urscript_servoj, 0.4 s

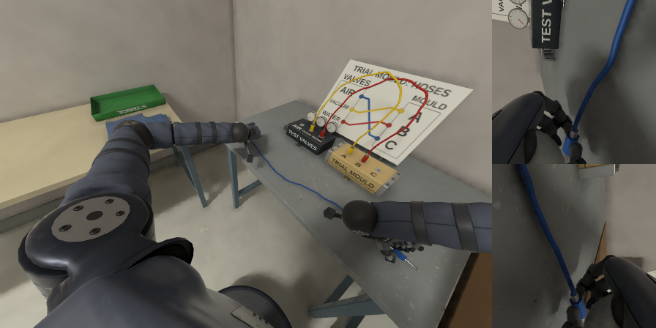R joints 106 15 -132 113 -112 100 -79, 457 -212 17, -22 -66 -72, 95 -32 0, 1, tips 19 36 105, 18 60 108, 7 44 66, -10 41 59, -21 40 54. L joints 69 62 -84 97 24 -52 18, 640 412 18, 31 62 -72, -90 44 0, 1, tips 19 -35 106, 18 -59 108, 7 -43 64, -10 -41 57, -21 -40 52. Torso joints 615. Base. Camera 116 47 507, 57 40 -72, 58 -81 0
servoj([1.8464, 0.2651, -2.3111, 1.9728, -1.9512, 1.7507, -1.3701]) # right
rq_move(253) # right
set_thumb([0.019, 0.036, 0.105]) # right
set_index([0.018, 0.060, 0.108]) # right
set_middle([0.007, 0.044, 0.066]) # right
set_ring([-0.010, 0.041, 0.059]) # right
set_little([-0.021, 0.040, 0.054]) # right
servoj([1.2048, 1.0794, -1.4695, 1.6872, 0.4270, -0.9156, 0.3179]) # left
rq_move(253) # left
set_thumb([0.019, -0.035, 0.106]) # left
set_index([0.018, -0.059, 0.108]) # left
set_middle([0.007, -0.043, 0.064]) # left
set_ring([-0.010, -0.041, 0.057]) # left
set_little([-0.021, -0.040, 0.052]) # left
set_torso([0.615])
set_base([0.000, 0.000, 0.0000])

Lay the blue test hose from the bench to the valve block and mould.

servoj([1.9282, 0.4581, -2.2473, 2.1260, -2.0328, 1.6128, -1.2878]) # right
rq_move(255) # right
set_thumb([0.018, 0.044, 0.101]) # right
set_index([0.020, 0.049, 0.102]) # right
set_middle([0.007, 0.045, 0.062]) # right
set_ring([-0.010, 0.042, 0.056]) # right
set_little([-0.022, 0.042, 0.051]) # right
servoj([1.2866, 1.1103, -1.4239, 1.6031, 0.8958, -0.8537, 0.1050]) # left
rq_move(255) # left
set_thumb([0.018, -0.045, 0.100]) # left
set_index([0.021, -0.047, 0.100]) # left
set_middle([0.007, -0.044, 0.062]) # left
set_ring([-0.010, -0.044, 0.055]) # left
set_little([-0.022, -0.042, 0.050]) # left
set_base([0.000, 0.000, -0.0003])
